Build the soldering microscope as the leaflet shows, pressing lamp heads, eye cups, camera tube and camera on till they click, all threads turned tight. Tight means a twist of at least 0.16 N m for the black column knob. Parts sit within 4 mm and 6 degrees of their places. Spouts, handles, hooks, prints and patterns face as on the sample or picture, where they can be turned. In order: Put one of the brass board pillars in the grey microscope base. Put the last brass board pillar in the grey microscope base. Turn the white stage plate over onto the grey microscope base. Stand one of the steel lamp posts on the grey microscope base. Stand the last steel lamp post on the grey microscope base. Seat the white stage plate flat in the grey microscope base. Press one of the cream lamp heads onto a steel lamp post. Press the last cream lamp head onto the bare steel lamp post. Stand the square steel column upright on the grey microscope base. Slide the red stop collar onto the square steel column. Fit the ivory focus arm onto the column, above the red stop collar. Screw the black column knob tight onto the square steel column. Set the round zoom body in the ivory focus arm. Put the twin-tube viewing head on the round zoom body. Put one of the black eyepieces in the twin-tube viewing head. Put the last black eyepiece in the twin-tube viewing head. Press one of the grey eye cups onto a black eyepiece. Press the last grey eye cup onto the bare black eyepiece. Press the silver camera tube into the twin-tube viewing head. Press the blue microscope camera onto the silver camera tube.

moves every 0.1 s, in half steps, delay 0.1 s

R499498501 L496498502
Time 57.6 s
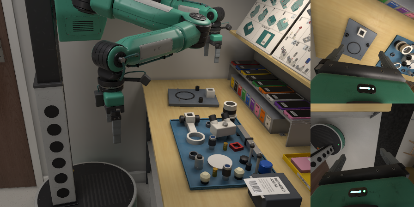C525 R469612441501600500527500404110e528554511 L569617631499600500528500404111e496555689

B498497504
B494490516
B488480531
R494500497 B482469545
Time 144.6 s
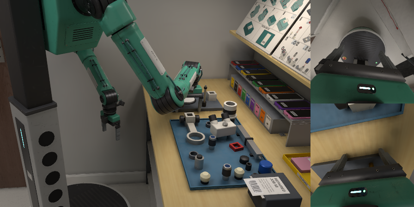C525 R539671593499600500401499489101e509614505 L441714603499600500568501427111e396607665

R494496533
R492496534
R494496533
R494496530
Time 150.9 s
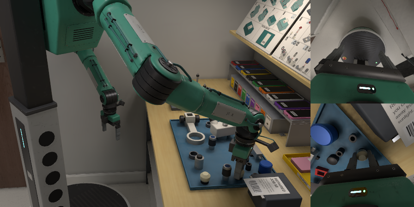C525 R571669467498600500452499412032e498569433 L441714603499600500568501427111e395607666

R516444532
R530446561500498500500
R538452591
R537456612500498500500
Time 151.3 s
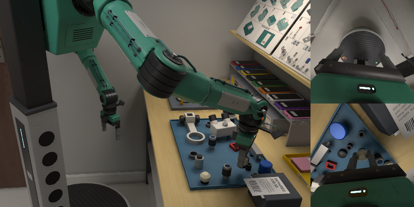C525 R575659474498600500452499412032e502564433 L441714603499600500568501427111e395608666

R529460621
R520462624501496499500
R516464625
R512466627501498499500
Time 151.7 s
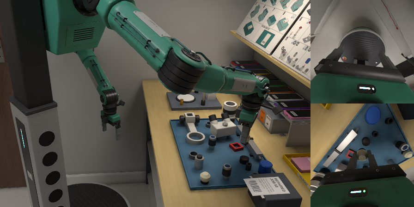C525 R582651500498600500454499411032e515567443 L441714603499600500568501427111e395608666

R508468629500498500500
R503468630500496500500
R499468632
R496468629501498499500
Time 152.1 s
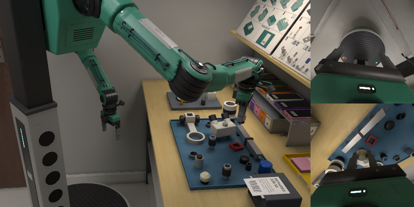C525 R584644528498600500456498410032e523579459 L441714603499600500568501427111e395608666

R492468628501498499500
R489470628501496499500
R486472628
R484472628
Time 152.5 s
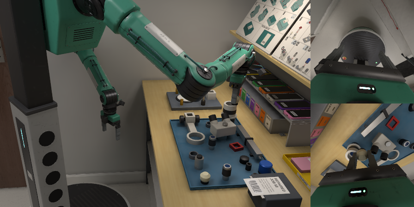C525 R583638556498600500458499409032e529588481 L441714603499600500568501427111e395608666

R479472629500498500500
R475472628500496500500
R472474625501496499500
R469474625
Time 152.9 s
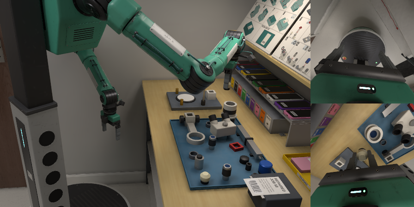C525 R580632584498600500460499409032e534592505 L441714603499600500568501427111e395608665

R464476625503498500500
R461478623501496501500
R455480623500496500500e493480612
R451482622e487476609
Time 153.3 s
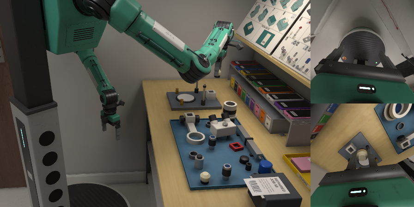C525 R573627612498600500462499408032e533591529 L441714603499600500568501427111e395608665

R444490618501498499500
R438498609
R441516585501498499500
R452530556
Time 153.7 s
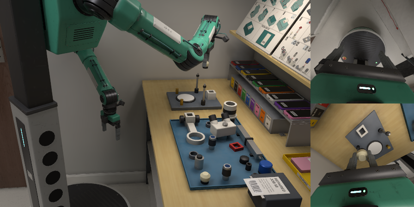C525 R561625638498600500463499407032e529587552 L441714603499600500568501427111e395608665

R472542526
R489542506
R497526497
hold
